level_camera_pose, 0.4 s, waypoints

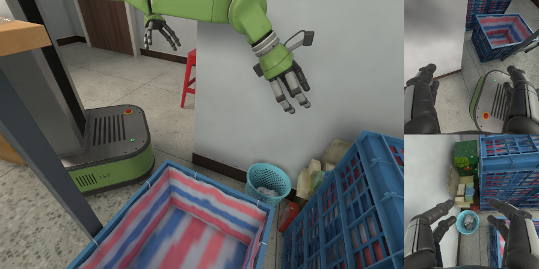R 265 224 436, 68 71 -21, -38 9 -92, 63, tips 18 -40 147, 18 39 147, -18 39 147, -18 -39 147. L -162 233 895, 37 72 -59, -73 -16 -67, 126, tips 18 74 147, 18 -74 147, -18 -74 147, -18 74 147. Camera 856, 3 64 77, 100 -5 0
R566556359568571479462509408063t500500500i500500500m500500500r500500500 L459558474537572441427484433126t500500500i500500500m500500500r500500500

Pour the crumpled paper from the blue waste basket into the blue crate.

R566568359568571479462509408064 L459570474537572441427484433126
